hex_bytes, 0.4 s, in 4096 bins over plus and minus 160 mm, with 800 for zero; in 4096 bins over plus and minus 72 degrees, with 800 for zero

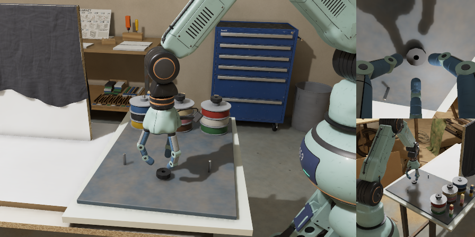R -32 431 711, 1 100 0, -37 1 -93, 45, tips 0 -31 147, 27 15 147, -26 16 146. Base. Camera 554, 1 41 91, 100 -2 0

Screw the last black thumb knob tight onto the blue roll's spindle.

805804856800800800ADA800800800800800800800800800800800800
